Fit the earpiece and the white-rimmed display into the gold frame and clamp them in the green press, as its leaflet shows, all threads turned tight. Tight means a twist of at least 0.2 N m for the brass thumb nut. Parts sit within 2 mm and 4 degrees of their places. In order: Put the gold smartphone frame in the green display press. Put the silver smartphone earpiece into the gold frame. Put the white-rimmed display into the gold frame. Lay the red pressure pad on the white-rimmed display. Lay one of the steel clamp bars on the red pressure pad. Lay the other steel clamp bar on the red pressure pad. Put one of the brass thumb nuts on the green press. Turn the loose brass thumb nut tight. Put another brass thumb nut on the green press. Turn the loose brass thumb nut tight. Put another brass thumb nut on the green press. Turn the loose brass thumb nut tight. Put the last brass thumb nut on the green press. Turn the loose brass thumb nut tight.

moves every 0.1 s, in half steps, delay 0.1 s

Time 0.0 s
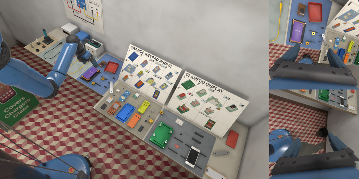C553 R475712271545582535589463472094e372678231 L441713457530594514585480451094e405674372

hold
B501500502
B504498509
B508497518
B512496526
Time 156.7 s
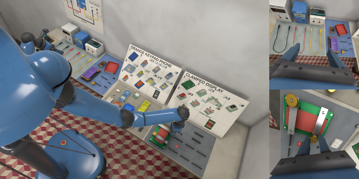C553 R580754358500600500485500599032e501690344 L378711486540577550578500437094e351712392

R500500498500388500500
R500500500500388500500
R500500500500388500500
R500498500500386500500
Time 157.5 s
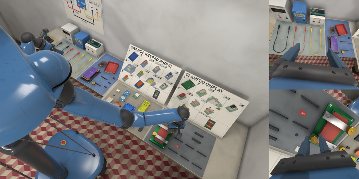C553 R580754358500600500405500468032e501690344 L378711486540577550578500437094e351712392

R500500500500386500500
R500498500500386500500
R500498500500392500480
R500500500500420500500
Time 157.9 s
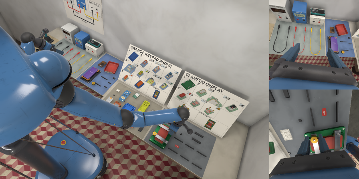C553 R580754358500600500464500407032e501690344 L378711486540577550578500437094e351712392

R500500500500454500500
R500500500500480500500
hold
hold
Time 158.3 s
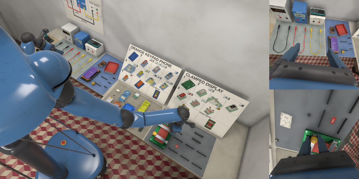C553 R580754358500600500495500400025e501690344 L378711486540577550578500437094e351712392

hold
hold
R500500500500550500500
R500500500500598500500
R500500500500614500500
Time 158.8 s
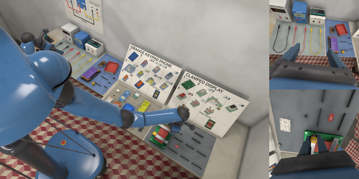C553 R580754358500600500459500409025e501690344 L378711486540577550578500437094e351712392

R500500500500616500500
R500500500500616500500
R500500500500614500500
R500500500500614500500
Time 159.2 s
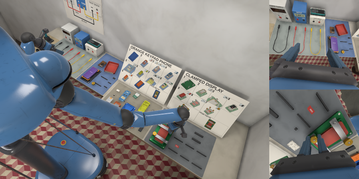C553 R580754358500600500403500475025e501690344 L378711486540577550578500437094e351712392

R500500500500616500500
R500500500500616500500
R500498500500616500500
R500500500500614500500
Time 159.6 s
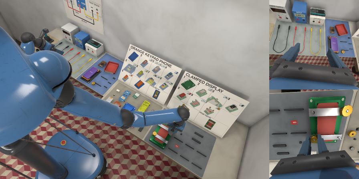C553 R580754358500600500420500560025e501689344 L378711486540577550578500437094e351712392

R500500500500616500500
R500500500500618500500
R500498500500616500500
R500498500500616500500
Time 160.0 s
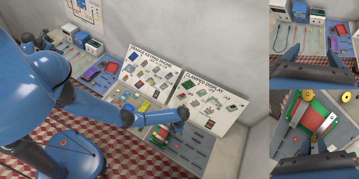C553 R580754358500600500495500600026e501689344 L378711486540577550578500437094e351712392

R500500500500614500500
R498500500500590500500
R498500500500562500500
R500500500500532500500
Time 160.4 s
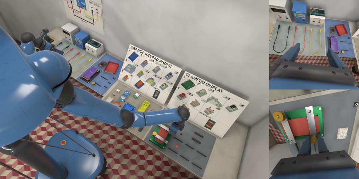C553 R580754358500600500559500580025e501689344 L378711486540577550578500437094e351712392

hold
hold
R500500500500500500510
hold
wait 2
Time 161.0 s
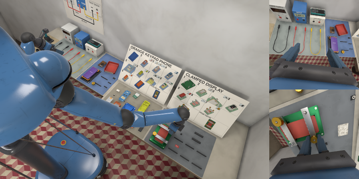C553 R580754358500600500563500578025e501689344 L378711486540577550578500437094e351712392

hold
hold
R500496500
R500488500
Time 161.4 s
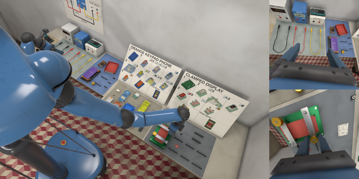C553 R580754358500600500563500578035e501689344 L378711486540577550578500437094e351712392

R496480501500498500500
R476468514500482500500
R456460529500464500497
R434468543500446500500
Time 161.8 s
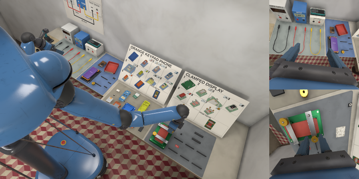C553 R575748361500600500551500586035e496693345 L378711486540577550578500437094e351712392

R417482552500434500500
R412494557500430500500
R416502554498432502500
R430508544498444502500
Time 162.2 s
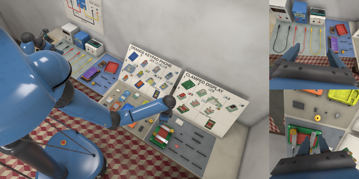C553 R556745373501600500502500600032e482702348 L378711487540577550578500437094e351712392

R449512533500458502500
R469512519500474502500
R484510511500486502500
R495506505
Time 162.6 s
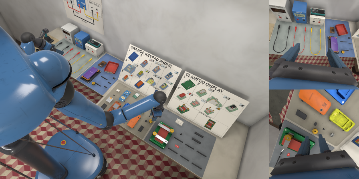C553 R549748378500600499480501598032e476704348 L378711486540577550578500437094e351712392

hold
R500500500
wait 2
R498510500
R498524500
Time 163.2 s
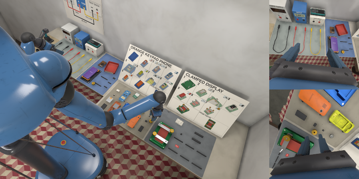C553 R548749378500600500479500598032e476704348 L378711486540577550578500437094e351712392

R498538500
R498548500
R498548500
R498540500
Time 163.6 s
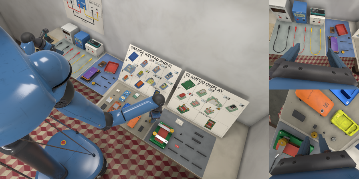C553 R548758379499600500479500598032e475705348 L378711486540577550578500437094e351712392

R500526500502500498500
R500512500
R500504500
hold
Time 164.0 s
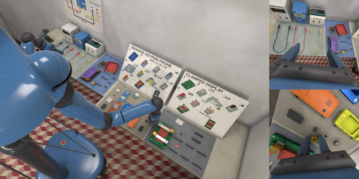C553 R548763379500600500479500598032e474705347 L378711486540577550578500437094e351712392

hold
R500498500500500500480
hold
hold
R500500500
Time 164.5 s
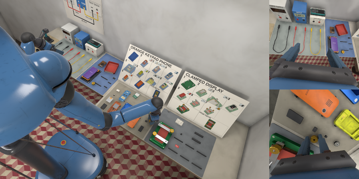C553 R548763379500600500479500598025e474705347 L378711486540577550578500437094e351712392

hold
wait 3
R500486500
R500468500
R500442500
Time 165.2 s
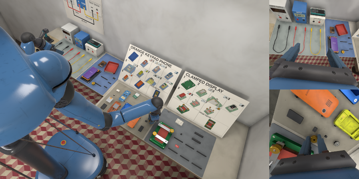C553 R548761379500600500479500598025e474705347 L378711486540577550578500437094e351712392

R502424498500494500500
R508432485498470500500
R516452471498442500500
R520472462500424502500
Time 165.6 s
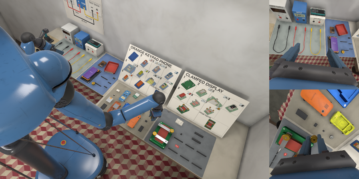C553 R549747376501600500463500593025e477704347 L378711487540577550578500437094e351712392

R524484460500414502500
R523492458500410500500
R523494458500410498500
R523494458500410498500
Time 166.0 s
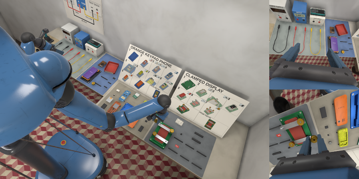C553 R554743367500600501414500551025e480703344 L378711486540577550578500437094e351712392

R523496458498408500500
R523498458498408500500
R523500458500410500500
R523502458500410500500
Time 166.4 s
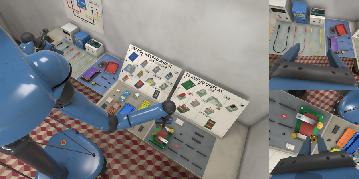C553 R560743358500600500402500483025e484702342 L378711486540577550578500437094e351712392

R523502458500408498500
R523502458500410498500
R523506458500410500500
R522510460500412500500
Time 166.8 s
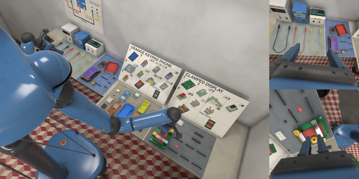C553 R565744348500600500436500423025e488700338 L378711486540577550578500437094e351712392

R521514464500420500500
R514516475500444498500
R508516487500470498500
R503512493500486500500
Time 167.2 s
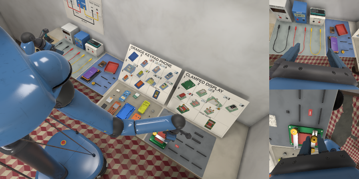C553 R569747342500600500482500402025e490699336 L378711486540577550578500437094e351712392

hold
hold
hold
hold
R500502500
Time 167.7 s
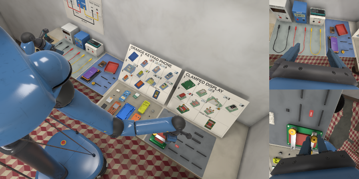C553 R569748341500600500485500401025e490699336 L378711486540577550578500437094e351712392

R500504500
R500506500
R498510500
R498510500
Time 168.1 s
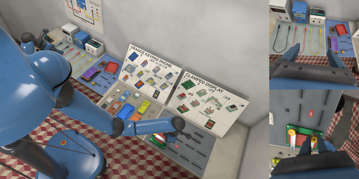C553 R569750341500600500485500401025e490699336 L378711486540577550578500437094e351712392

R500506500
hold
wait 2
R500504500
R500508500
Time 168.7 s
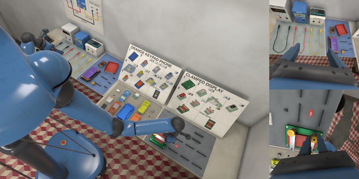C553 R569751341500600500485500401025e490699336 L378711486540577550578500437094e351712392

R500510500
R500510500500508500500
R498506500500550500500
R498504500500592500500
